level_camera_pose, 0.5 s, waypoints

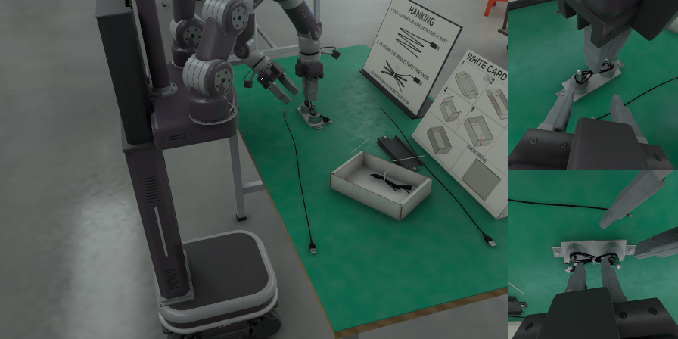R 134 754 1521, 0 100 0, -39 0 92, 27. L 70 768 1557, 65 68 -34, -46 0 -89, 60. Base. Camera 838, -4 56 82, 100 7 0
R534688630500600500461500592027 L518692639565568466454500411060 B500500500

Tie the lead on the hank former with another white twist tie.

R534695630500600500450500586000
